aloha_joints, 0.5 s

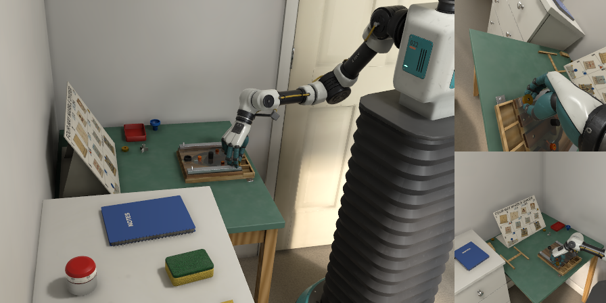R joints -1 32 96 50 -62 -31, 427 -354 64, -1 0 -100, 86 50 -1, 16, tips 13 32 124, 24 64 125, 5 62 124, -10 40 61, -21 40 55. Torso joints 453. Base. Camera 1251 977 978, -44 -75 -49, -88 48 6
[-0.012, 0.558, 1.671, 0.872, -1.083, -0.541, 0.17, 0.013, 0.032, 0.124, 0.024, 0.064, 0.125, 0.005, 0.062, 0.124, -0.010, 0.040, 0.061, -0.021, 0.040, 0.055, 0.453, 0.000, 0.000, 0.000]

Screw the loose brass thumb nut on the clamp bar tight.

[-0.050, 0.241, 1.718, -0.095, -1.106, 0.573, 0.03, 0.018, 0.040, 0.122, 0.023, 0.058, 0.124, 0.006, 0.060, 0.124, -0.010, 0.041, 0.057, -0.021, 0.041, 0.052, 0.453, 0.000, 0.000, 0.000]
